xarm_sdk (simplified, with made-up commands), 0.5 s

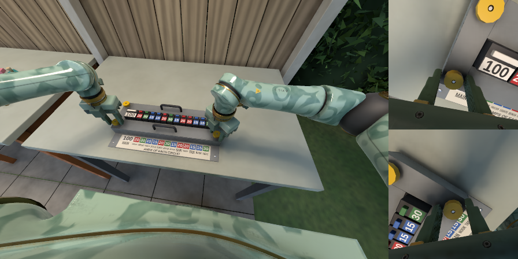R 416 -35 60, 1 0 -100, -70 -72 -1, 39. L 412 386 61, -1 0 -100, 18 -98 0, 39. Base. Head 9 56. Camera 140 11 491, 55 9 -83, 15 -99 0
right.set_servo_cartesian([415.5, -35.5, 60.2, -179.7, -0.2, -44.1])
right.set_gripper_position(301)
left.set_servo_cartesian([411.6, 385.6, 61.4, -179.9, 0.7, 10.6])
left.set_gripper_position(300)
base.move(0.0, 0.0, 0.0)
head.move(8.9, 56.3)

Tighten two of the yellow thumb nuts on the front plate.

right.set_servo_cartesian([415.6, -35.1, 60.2, -180.1, -0.3, 19.3])
left.set_servo_cartesian([412.1, 385.8, 61.1, -179.4, 0.1, 74.2])
base.move(0.0, 0.1, 0.0)
head.move(8.7, 56.3)
